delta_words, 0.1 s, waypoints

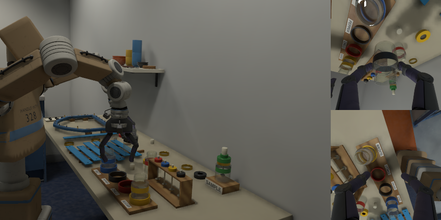R -148 365 1024, 0 100 0, -99 0 -13, 72, tips 0 -45 146, 0 44 147. L -135 355 1276, 43 89 -17, 36 1 93, 54, tips 0 35 145, 0 -36 146. Base. Camera 527, 1 18 98, 100 -4 0

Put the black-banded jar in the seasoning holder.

R right 0 tipaway 0 close 1t500500500i500501500 L left 22 down 11 near 49 cw 6 tipright 1 close 14t500466488i500548480 B500500500
